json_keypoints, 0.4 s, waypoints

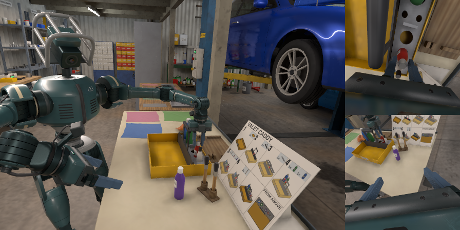R 612 -188 271, 14 81 -58, 99 -16 0, 110. L 532 392 125, 0 -1 -100, 66 75 -1, 30. Base. Camera 1032 -444 588, -60 74 -31, 77 64 4
{"right": {"points": [595.7, -284.9, 340.2, 548.0, -177.5, 270.8, 676.2, -198.9, 271.2]}, "left": {"points": [532.0, 392.6, 244.7, 548.7, 410.5, 124.6, 515.5, 372.9, 124.9]}, "base": [0.0, 0.0, 0.000]}

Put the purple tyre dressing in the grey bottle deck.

{"right": {"points": [595.7, -284.9, 340.2, 547.9, -177.5, 270.8, 676.2, -198.9, 271.2]}, "left": {"points": [536.5, 381.0, 312.4, 551.7, 400.4, 192.3, 520.7, 361.0, 192.5]}, "base": [0.1, 0.0, 0.000]}
